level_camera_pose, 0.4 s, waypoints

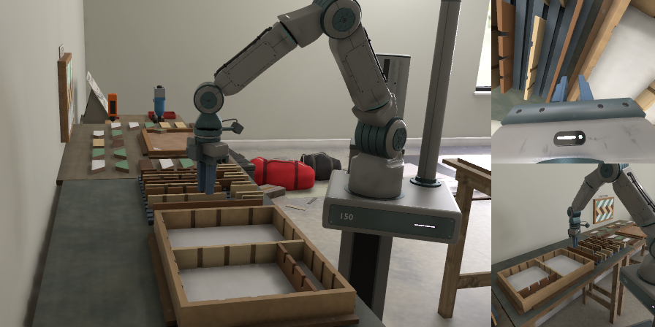R -79 409 1261, 0 100 0, 66 1 -75, 21. Base. Camera 502, 1 26 96, 100 -5 0
R480602565500600500566501425021 B500500500

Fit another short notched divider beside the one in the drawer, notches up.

R459607601500600501526501403021
